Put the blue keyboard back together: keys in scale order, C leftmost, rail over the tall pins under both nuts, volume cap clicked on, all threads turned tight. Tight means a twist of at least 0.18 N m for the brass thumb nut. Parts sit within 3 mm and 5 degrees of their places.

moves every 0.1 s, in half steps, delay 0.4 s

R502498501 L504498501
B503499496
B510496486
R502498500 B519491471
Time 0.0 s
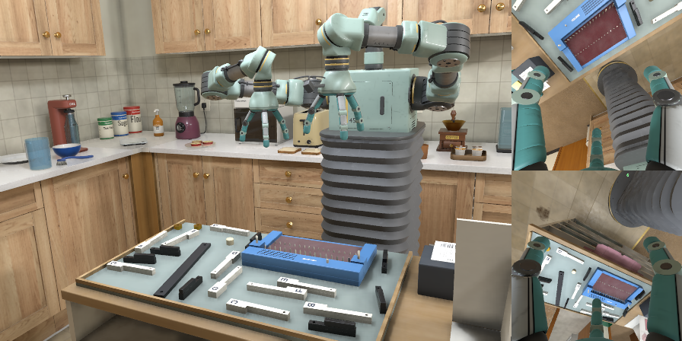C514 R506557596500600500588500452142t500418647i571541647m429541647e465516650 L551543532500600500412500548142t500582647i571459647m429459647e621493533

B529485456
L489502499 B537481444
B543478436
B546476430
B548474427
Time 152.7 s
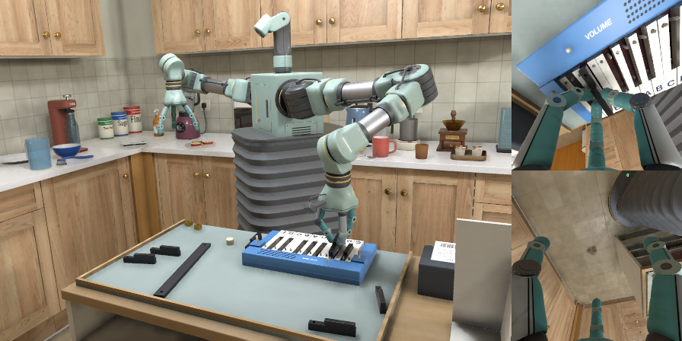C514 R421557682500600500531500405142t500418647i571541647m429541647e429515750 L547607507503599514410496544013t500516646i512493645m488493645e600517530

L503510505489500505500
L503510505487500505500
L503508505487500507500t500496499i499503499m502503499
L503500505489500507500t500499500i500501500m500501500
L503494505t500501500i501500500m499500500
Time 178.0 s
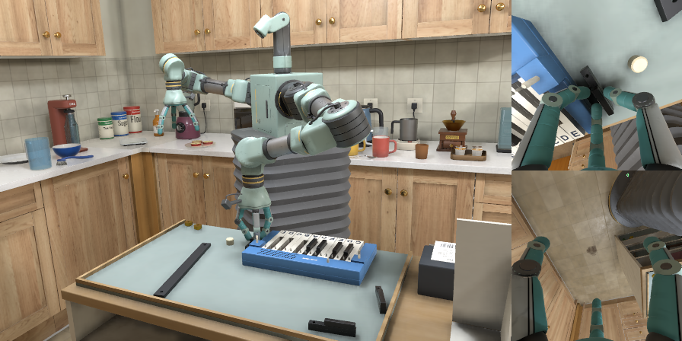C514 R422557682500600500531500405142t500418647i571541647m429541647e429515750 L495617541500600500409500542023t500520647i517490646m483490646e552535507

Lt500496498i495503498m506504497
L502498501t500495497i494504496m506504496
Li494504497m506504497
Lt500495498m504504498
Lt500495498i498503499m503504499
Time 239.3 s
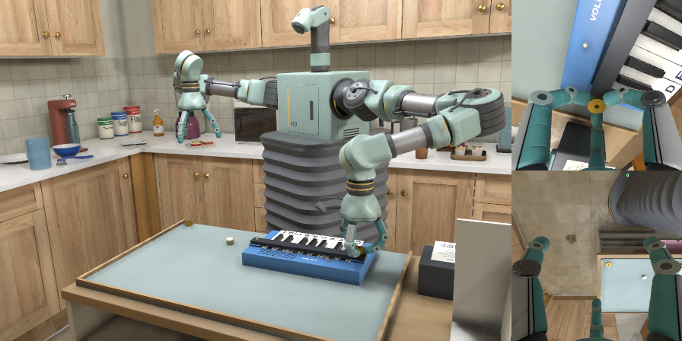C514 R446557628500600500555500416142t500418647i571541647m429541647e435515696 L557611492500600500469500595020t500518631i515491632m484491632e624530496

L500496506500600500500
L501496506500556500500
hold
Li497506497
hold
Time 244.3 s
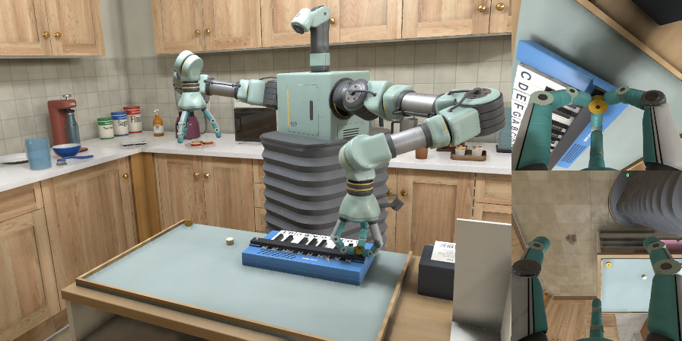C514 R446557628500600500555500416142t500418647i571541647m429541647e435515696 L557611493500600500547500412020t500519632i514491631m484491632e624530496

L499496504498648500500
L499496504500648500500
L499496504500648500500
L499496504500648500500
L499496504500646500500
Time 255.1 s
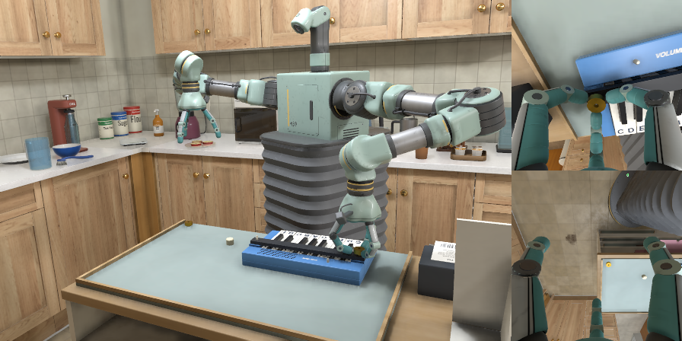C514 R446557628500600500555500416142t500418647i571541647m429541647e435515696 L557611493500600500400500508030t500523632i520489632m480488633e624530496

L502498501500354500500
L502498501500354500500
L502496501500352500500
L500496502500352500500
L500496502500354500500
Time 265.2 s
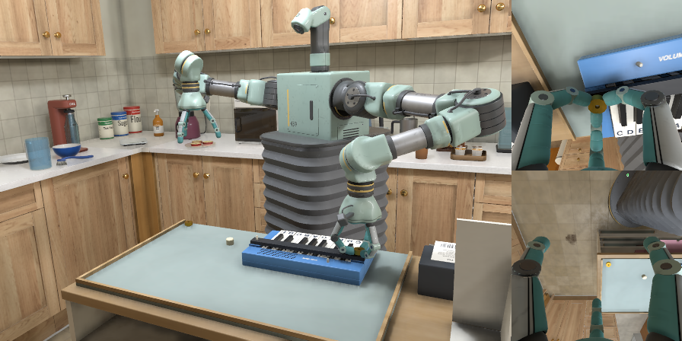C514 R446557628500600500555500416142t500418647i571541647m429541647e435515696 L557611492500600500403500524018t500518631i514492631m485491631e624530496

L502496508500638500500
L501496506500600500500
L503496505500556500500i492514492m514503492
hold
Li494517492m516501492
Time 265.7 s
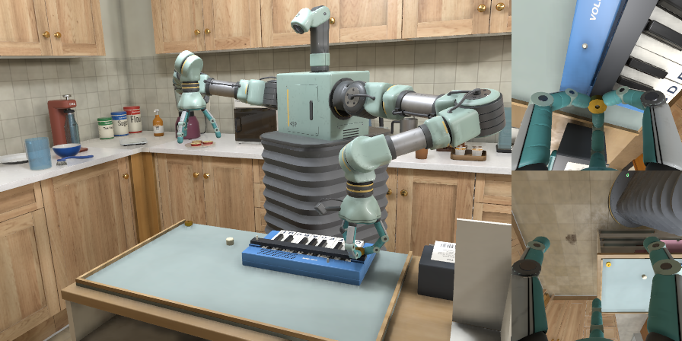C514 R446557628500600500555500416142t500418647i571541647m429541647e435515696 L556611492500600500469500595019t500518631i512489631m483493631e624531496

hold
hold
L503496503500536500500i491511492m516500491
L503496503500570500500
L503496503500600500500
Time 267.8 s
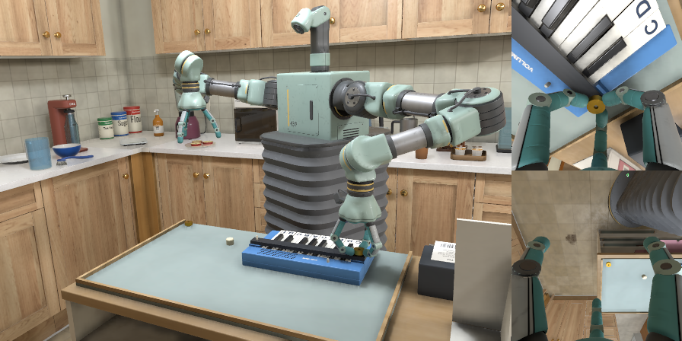C514 R446557628500600500555500416142t500418647i571541647m429541647e435515696 L557611493500600500561500579022t500518631i514486632m481498631e624530496

L470432528500490500500t500500501i501501500m501497501
L436430557500472500500t500501501m501497501
L404448584500454500500t500501501
L383468602500440500500t500501501e356656470
L373484608500430500500i501501501m500499501e326624472
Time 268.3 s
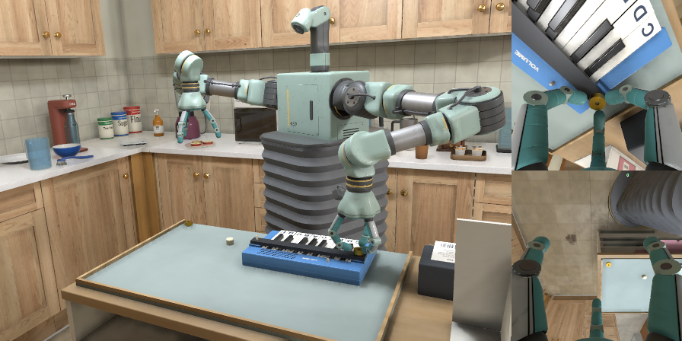C514 R446557628500600500555500416142t500418647i571541647m429541647e435515696 L556607493500600500561500579029t500522631i519487632m479492631e624529496

L371492611502422500500e312574475
L372494613500416500500e306542483
L374494612500410500500e305522496
L373494610500404500500e305510510
L373494610500400500500e310500523
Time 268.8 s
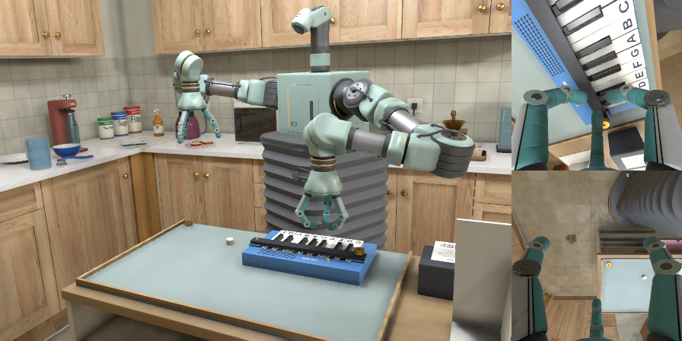C514 R446557628500600500555500416142t500418647i571541647m429541647e435515695 L535600510499600500529500596030t500523632i520488632m479489632e605552491

L373496608500398500500e317494536
L373498610500396500500e325488548
L373498608500394502500e334484561
L373496610500394502500e343478571
L373496608500394502500e351470581
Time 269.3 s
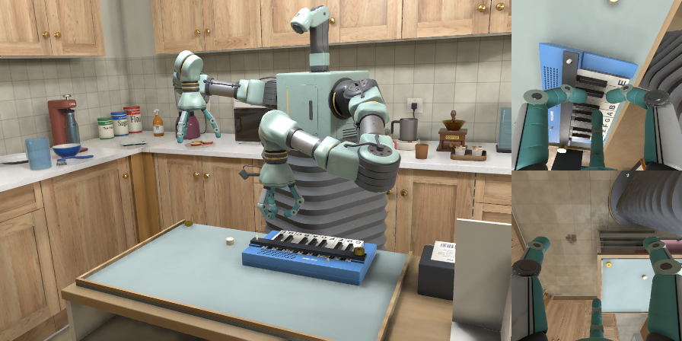C514 R445557628500600500555500416142t500418647i571541647m429541647e435515696 L511599530500600500472500596031t500523632i520488633m479489633e566558490

L375496610500396502500e361466589
L375496608500400502500e372462596
L375496608500404502500e380466607
L375498608500410502500e391468614
L375502608500414502500e400478626
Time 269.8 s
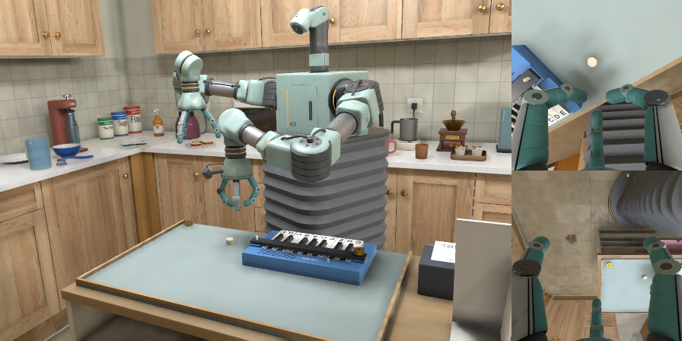C514 R445557628500600500555500416142t500418647i571541647m429541647e435515696 L481599555500600500411501546031t500523632i520488633m479489633e531554503

L381524602500422502500e414492631
L395554590500428502500e431512629
L422580567500442502500e457530606
L456590538500458502500
L483574515500476502500
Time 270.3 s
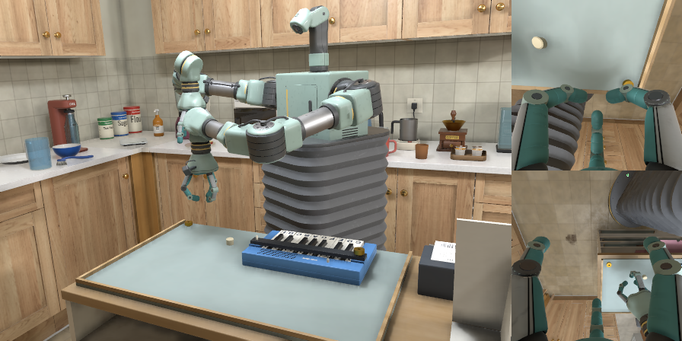C514 R445557629500600500555500416142t500418647i571541647m429541647e435515696 L455599577501600500402501483031t500523632i520488633m479489633e506547525

L499546502500488502500
L502520500
hold
hold
hold
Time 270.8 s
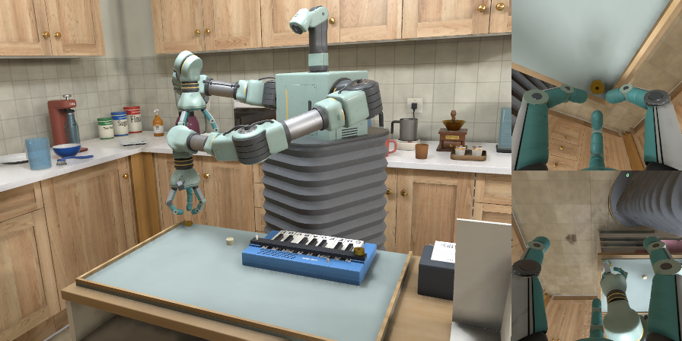C514 R445557629500600500555500416142t500418647i571541647m429541647e434515695 L441614588501600500413500451031t500523632i520488633m479489633e497552544

hold
hold
L505496497
L505496495
hold
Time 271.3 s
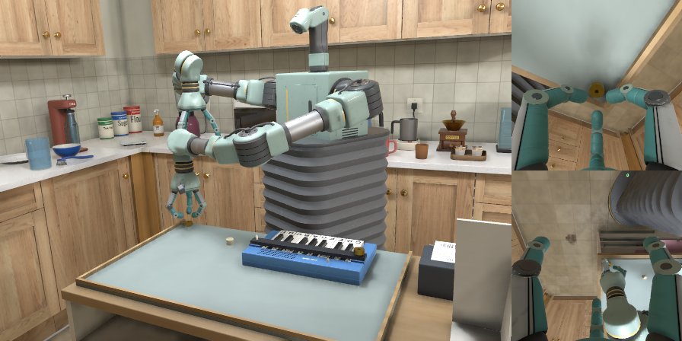C514 R445557629500600500555500416142t500418647i571541647m429541647e435515695 L441616588500600500414500450031t500523632i520488633m479489633e497554545

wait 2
L503508497
L503520495500498502500
L503532495
L503534497
L504530499e497508511
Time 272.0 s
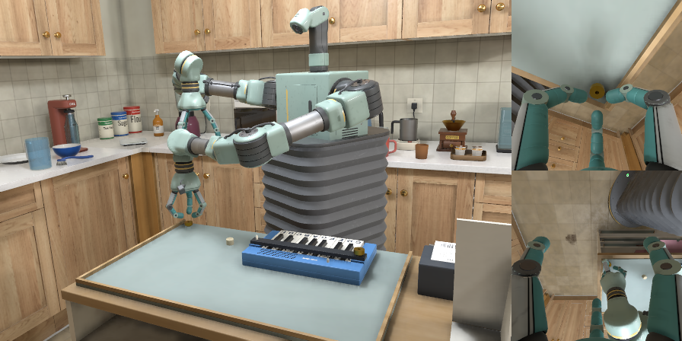C514 R445557628500600500555500416142t500418647i571541647m429541647e434515695 L442616587500600500414500450031t500523632i520488633m479489633e497554544

L502522500e496500509
hold
hold
hold
Lt500496501i496502500m504502500
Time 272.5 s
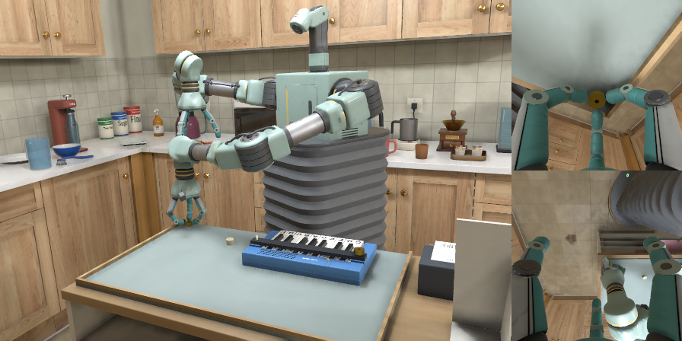C514 R445557628500600500555500416142t500418647i571541647m429541647e434515695 L442622587500600500414500449031t500523632i520488633m479489633e498557545

Lt500495501i495503500m505502500
Lt500495500m505502500
Lt500499499i498501499m502501499
Lt500498498i496502497m504502497
Lt500498498i495503496m505503496
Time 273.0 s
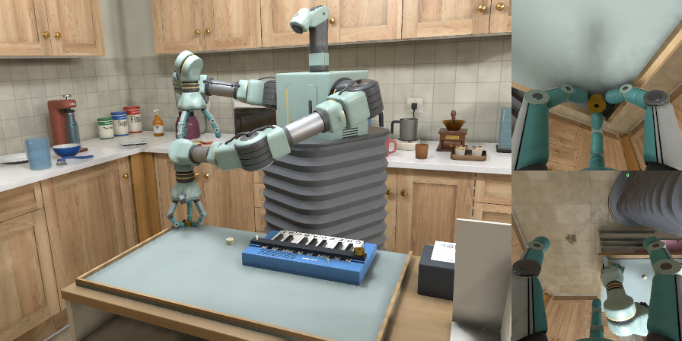C514 R445557628500600500555500416142t500418647i571541647m429541647e434515695 L441624587499600500414499449027t500521633i519489633m481489633e498556545

Lt500496498i494503497
hold
hold
Lm505502498
Li495503497
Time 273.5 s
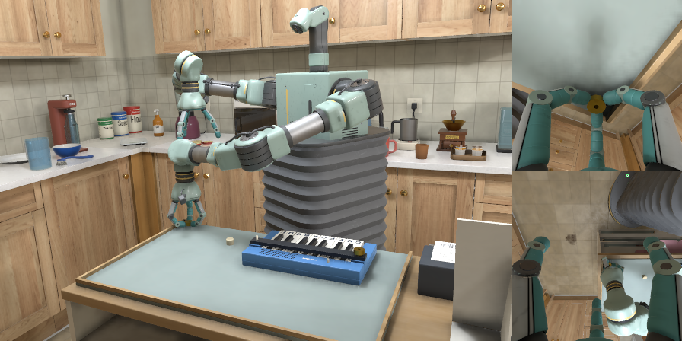C514 R445557629500600500555500416142t500418647i571541647m429541647e434515695 L441624587500600500414500449021t500519632i516491632m484491632e498556545

hold
hold
hold
L504484499
L504466499500498500500
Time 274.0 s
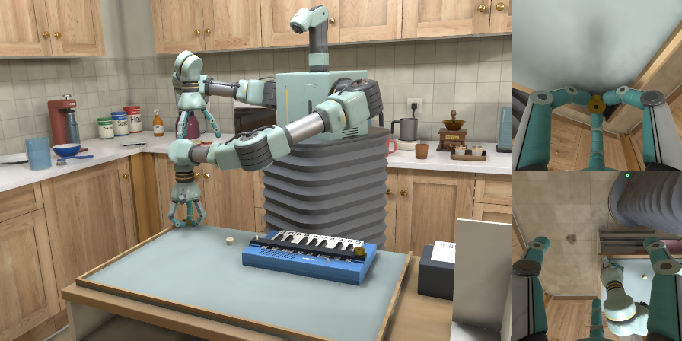C514 R445557629500600500555500416142t500418647i571541647m429541647e434515695 L441624587500600500414500449020t500518632i516491632m484491632e498556545

L507430496500486500500
L514402488500470500500
L538396462500446500500
L561408431500424500500
L582438407500406500500
L591464395502394500500
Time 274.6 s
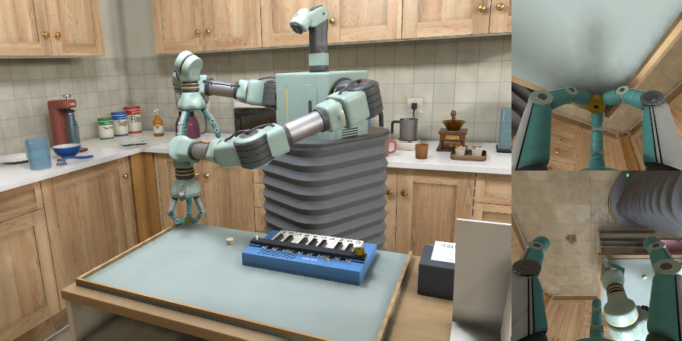C514 R445557628500600500555500416142t500418647i571541647m429541647e434515695 L441619587499600500415500448020t500518632i516491632m484491632e498554544

L593484394501390498500e579518396
L591494396501388498500e583518403
L589498401500388498500e585512411
L587498402500386498500e590518417
L587498402500386500500e595510420
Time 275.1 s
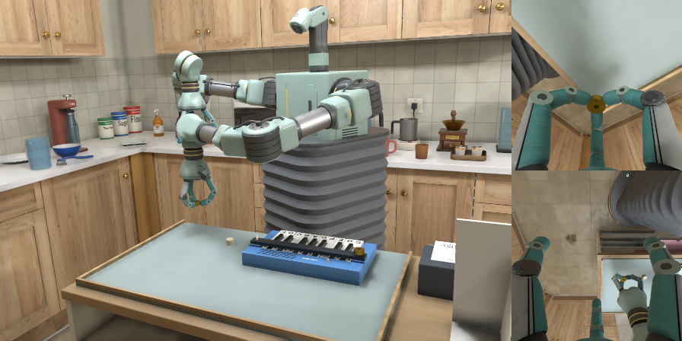C514 R445557628500600500555500416142t500418647i571541647m429541647e434515695 L453603574499600500452499412020t500518632i516491632m484491632e505548526

L590498399500388500500e603510425
L593498394500388500500e612512428
L596498391502390500500
L599504386501396498500
L598508389500408498500
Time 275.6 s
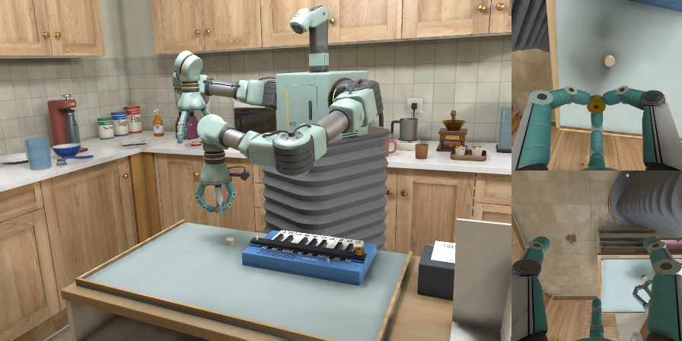C514 R445557629500600500555500416142t500418647i571541647m429541647e435515696 L470603553499600500530500405020t500518632i516491632m484491632e524552507

L582520409500430498500
L558528436500454500500
L532524465500476500500
L515514484
Li495504497
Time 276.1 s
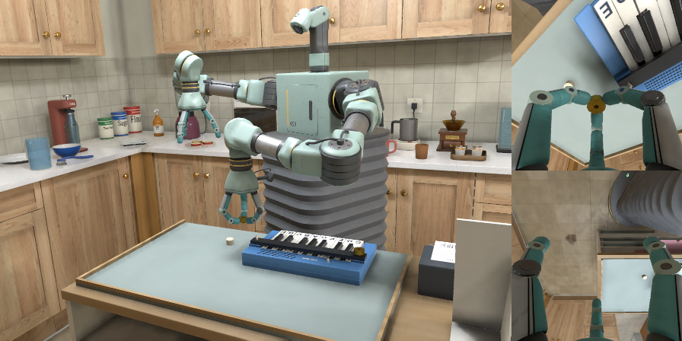C514 R445557628500600500555500416142t500418647i571541647m429541647e435515696 L490604531500600500587501451020t500518632i516491632m484491632e549555494

hold
hold
hold
hold
hold
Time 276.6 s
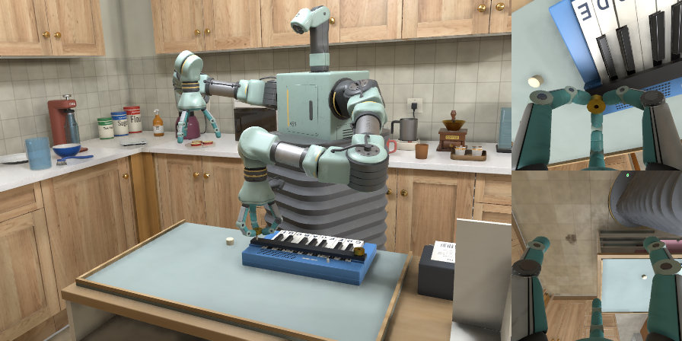C514 R445557628500600500555500416142t500418647i571541647m429541647e435515696 L497608522500600500596500470020t500518632i516491632m484491632e560558491

L501498504
L499498504
hold
hold
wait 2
L502496500
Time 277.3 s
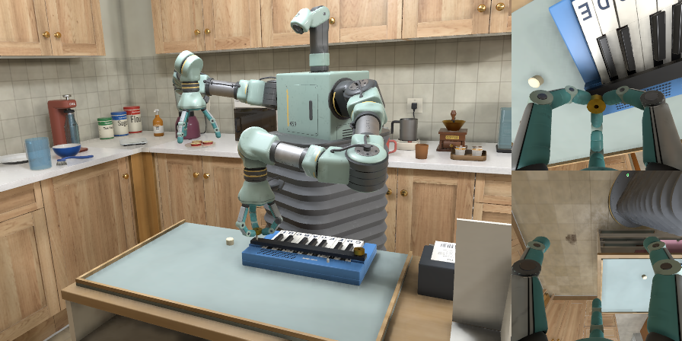C514 R445557628500600500555500416142t500418647i571541647m429541647e435515696 L497608522500600500595500470020t500518632i516491632m484491632e560558492

L501498498
hold
L501500498
L504502499
hold
L502502501i494503496m504503498
L501500504500502500500
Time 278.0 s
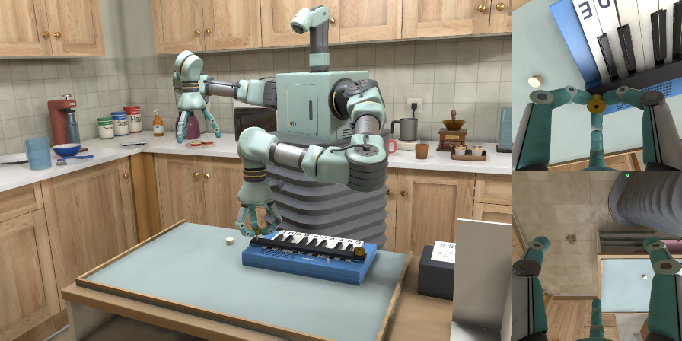C514 R445557628500600500555500416142t500418647i571541647m429541647e435515696 L497608522500600500595500470020t500518632i516491632m484491632e560558492

L499500502
L500500500
hold
L504500499
L504502501
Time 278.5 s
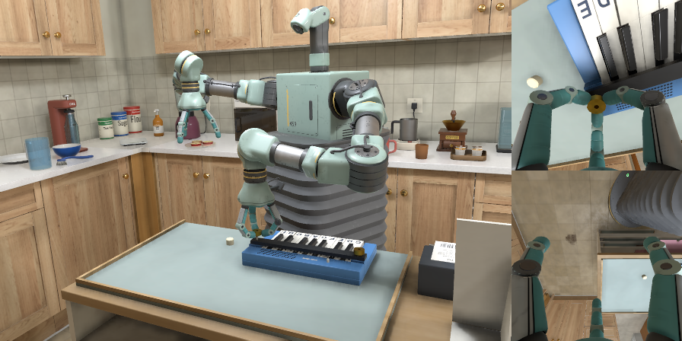C514 R445557628500600500555500416142t500418647i571541647m429541647e435515696 L497609522500600500595500470020t500518632i516491632m484492632e560558492

hold
L502502501
hold
Li496504497m505502498
L502498501
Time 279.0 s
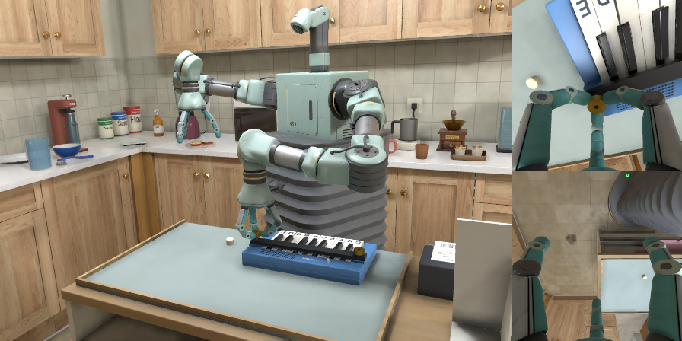C514 R445557628500600500555500416142t500418647i571541647m429541647e435515696 L497609522500600500595500470020t500518632i516491632m484492632e560558492

hold
hold
L502500501i494504496m506503496
L502504501500506500500t500496498
L502504501500544500500
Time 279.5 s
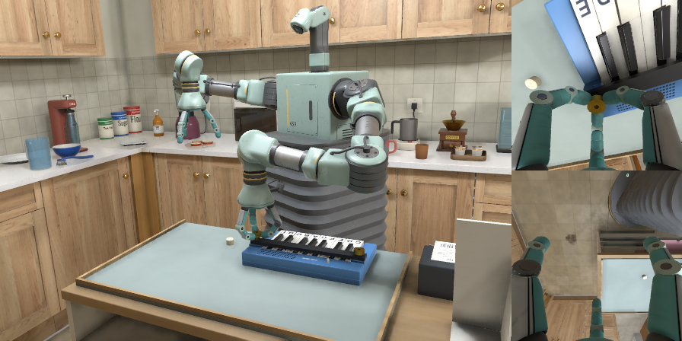C514 R445557628500600500555500416142t500418647i571541647m429541647e435515696 L497610522500600500595500470020t500518632i516491632m484491632e560559492

L502502501500586500500
L502498501500622500500i494505496m507503497
L502498501500636500500m507502497
L504498501500640500500t500497499i496505497m506501498
L504498501500640500500t500496498i495505497m507502497
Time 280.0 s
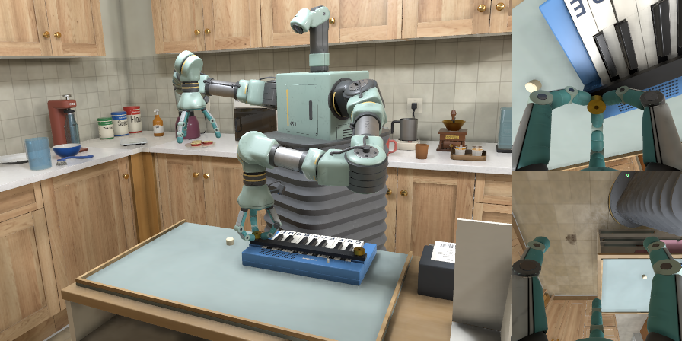C514 R445557628500600500555500416142t500418647i571541647m429541647e435515696 L497611522500600500591500459020t500518632i515491632m484492632e560559492

L504498501500640500500
L503498503500640500500
L505498503500640500500
L504498501500640500500
L504498501500642500500
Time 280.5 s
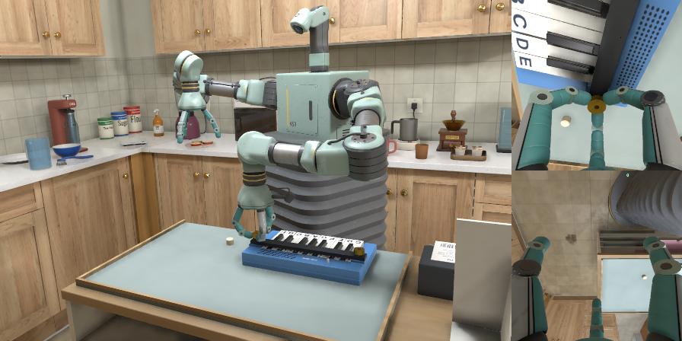C514 R445557628500600500555500416142t500418647i571541647m429541647e435515696 L497611522500600500520500402020t500518632i515492632m484492632e559551490

L504498501500642500500
L504498501500642500500
L504498501500640500500
L504498501500640500500
L502498501500640500500t500496498m506501497
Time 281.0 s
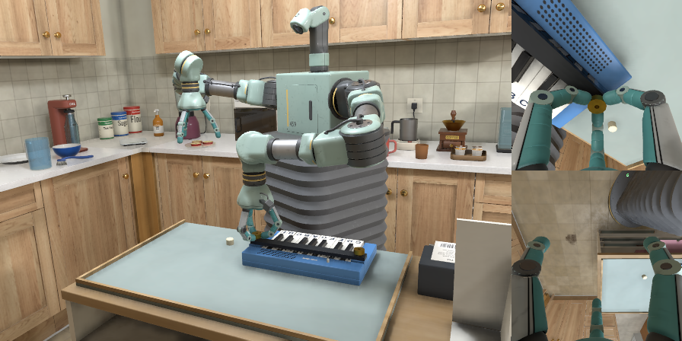C514 R445557628500600500555500416142t500418647i571541647m429541647e435515696 L497611522500600500429500430020t500519632i516492632m484492632e558544488

L502498501500642500500
L502498501500642500500
L504498501500642500500
L502498501500640500500
L502498501500640500500
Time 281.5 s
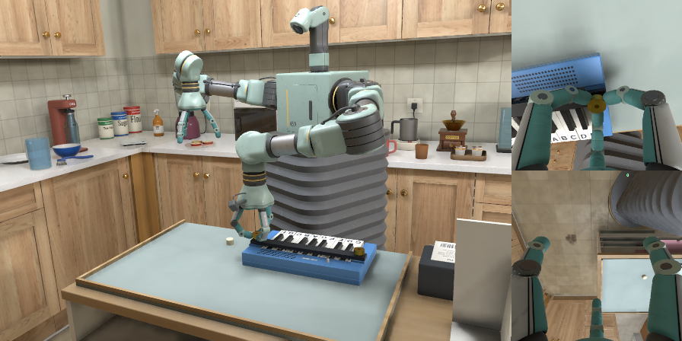C514 R445557628500600500555500416142t500418647i571541647m429541647e435515696 L497611522500600500402500521020t500519632i516492632m484492632e556537488

L502498501500640500500
L502498501500642500500
L502498501500642500500
L502498501500640500500
L502498501500640500500
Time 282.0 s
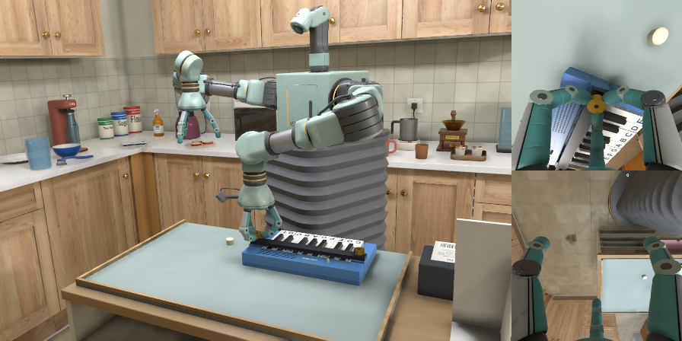C514 R445557628500600500555500416142t500418647i571541647m429541647e435515696 L497611522500600500465500594020t500519632i516492632m485492632e554530488

L502498501500640500500
L502498501500634500500
L502496501500598500500
hold
hold
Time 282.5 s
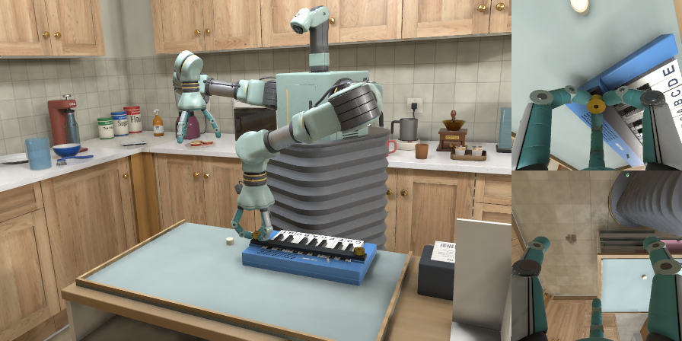C514 R445557628500600500555500416142t500418647i571541647m429541647e435515696 L497611522500600500559500581020t500518632i516492632m484491632e552524488

hold
hold
Li494504496m505502497
L502498501t500499499i497502498m503501499
Lt500500499i499500500m501500500
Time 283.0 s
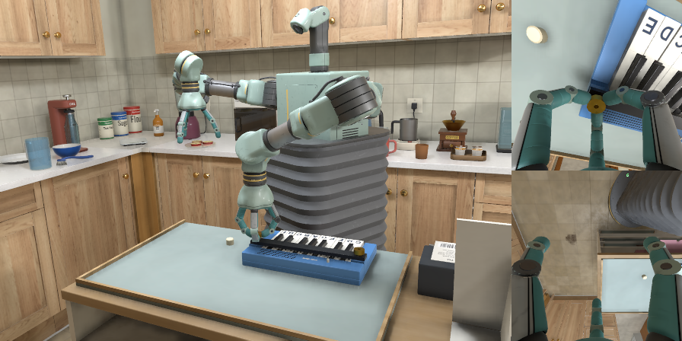C514 R445557628500600500555500416142t500418647i571541647m429541647e435515696 L497611522500600500592500540020t500518632i516492632m484491632e551520489

L502498501500474500500t500502500i501499500m499499500
L502498501500430500500t500503500i503499500m498499500
L502498501500390500500t500504500i504499500m497498500
L502498501500366500500t500503500e505522497
L502498501500358500500
L502498500500356500500i501499500
L502498501500356500500i500499500
L502498500500356500500m499499500
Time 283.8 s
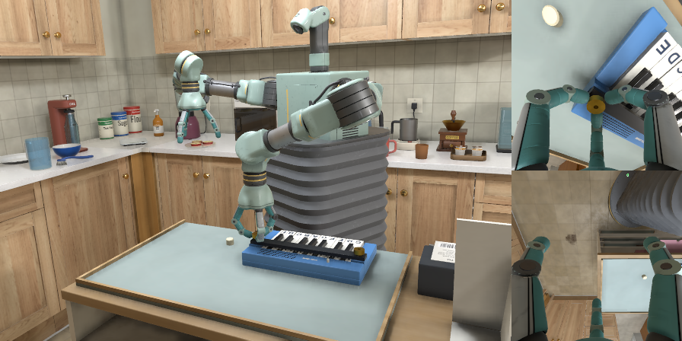C514 R445557628500600500555500416142t500418647i571541647m429541647e435515696 L497611522500600500570500572027t500522632i519490633m482490633e552522489

L502498501500356500500t500500501i500499500
L502498500500356500500
L502498501500356500500
L502498501498354500500
L502498501498354500500
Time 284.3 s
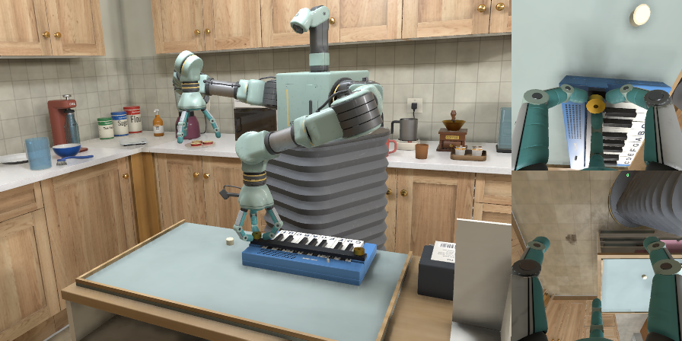C514 R445557628500600500555500416142t500418647i571541647m429541647e435515696 L497611522500600500476500597030t500523632i520489633m480489633e554528488

L502496501500354500500
L502498500500356500500
L502498500500356500500
L502498501500356500500
L502498501500356500500
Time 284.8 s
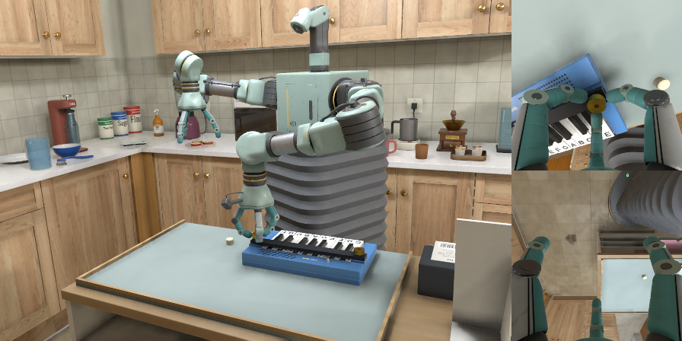C514 R445557628500600500555500416142t500418647i571541647m429541647e435515696 L497611522500600500405500530031t500523633i520488633m480488633e556535488

L502498501500356500500
L502498501500356500500
L502498500500356500500
L502498501500356500500
L502498501500356500500
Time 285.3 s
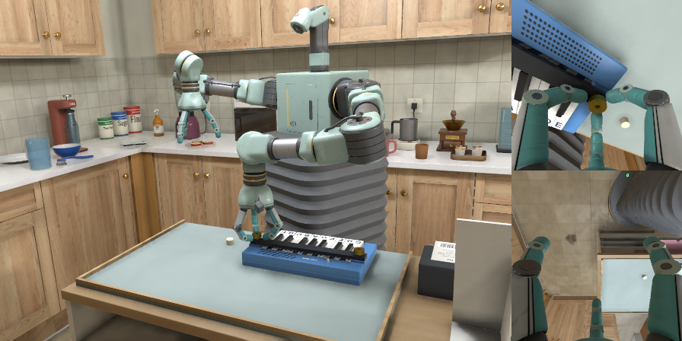C514 R445557628500600500555500416142t500418647i571541647m429541647e435515696 L497611522500600500425500434031t500523633i520488633m480488633e558542488

L502498501500356500500
L502498501500356500500t500495500i495502500m504503500
L502498501500354500500
L500496502500380500500t500495500i495503500m504503500
L500494500500422500500t500500499i498501499m502501499
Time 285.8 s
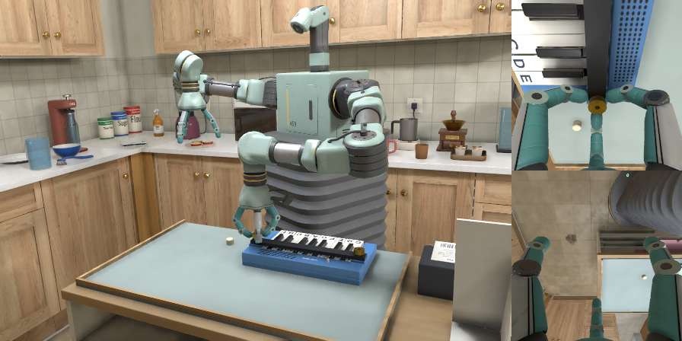C514 R445557628500600500555500416142t500418647i571541647m429541647e435515696 L497611522500600500516500401031t500523633i520488633m480488633e559550489

L500494500500490500500t500499498i497502497m504503497
L502496500500558500500t500498497i496502496m504503496
L502496500498610500500i497502497
L502496500498636500500t500497499i496503498m504503498
L502494500500644500500
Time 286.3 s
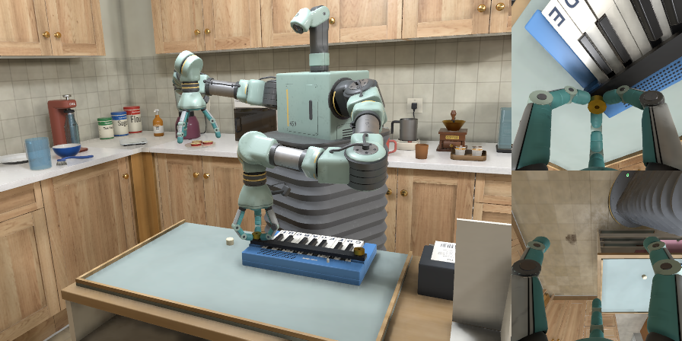C514 R445557628500600500555500416142t500418647i571541647m429541647e435515696 L497610522500600500584500445023t500519633i516491633m483489633e560557491

L502494500500646500500t500496499m505503498
L502496500500646500500t500496498i495504497m506503497
L500496500500648500500t500495498m507504496
L500496500500648500500i495505496m506504496
L500496502500648500500t500496498
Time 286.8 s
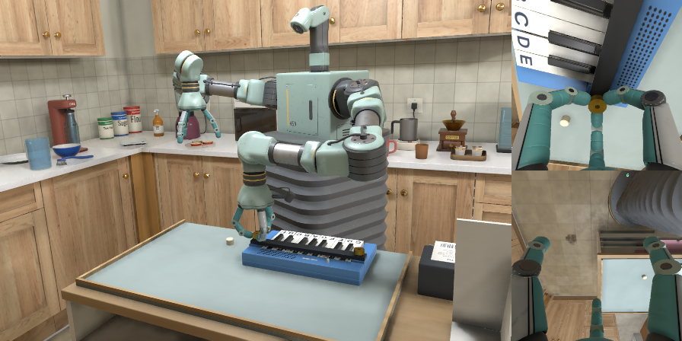C514 R445557628500600500555500416142t500418647i571541647m429541647e435515696 L497610522500600500522500402021t500519632i515490632m483491632e559552490

L502496501500646500500
L502496501500646500500
L502496501500646500500i496504497m505503497
L500496502500648500500t500497498
L500496502500648500500
